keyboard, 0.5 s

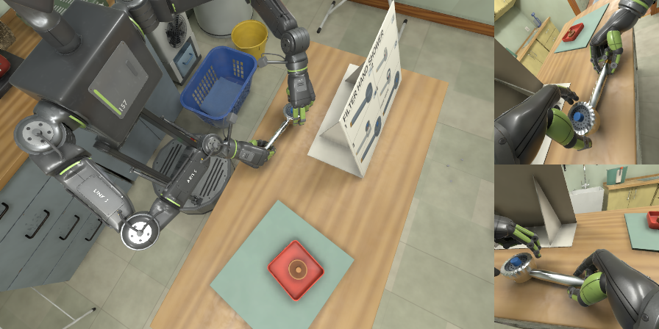R 4 769 336, 43 72 54, 78 0 -63, 10, tips 15 28 124, 15 63 125, 6 45 66, -10 42 58, -21 41 53. L 95 734 451, 0 100 0, -21 0 98, 80, tips 14 1 124, 24 -94 126, 6 -94 125, -10 -40 66, -21 -39 59. Base. Camera 783, -9 94 33, 100 9 0

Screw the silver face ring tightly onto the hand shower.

R> x10 L> q36
